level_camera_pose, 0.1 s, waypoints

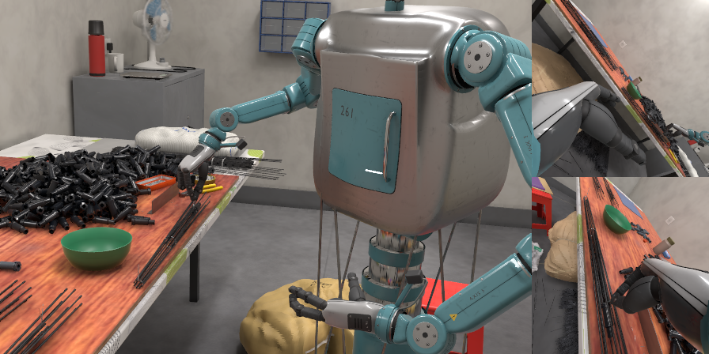R -175 493 1594, 0 100 0, -78 0 -62, 0, tips 16 42 123, 17 49 124, 7 44 70. L 126 492 1061, -33 -8 94, 94 -17 31, 96, tips 15 12 123, 21 -106 124, 4 -106 125. Camera 553, 1 26 97, 100 -4 0
R456623648500600500422500438000t500500500i500500500m500500500 L532623515467492594594483531096t500500500i500500500m500500500

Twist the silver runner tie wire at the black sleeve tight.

R456623649500600500442500419000t500507498i501494498m500500497
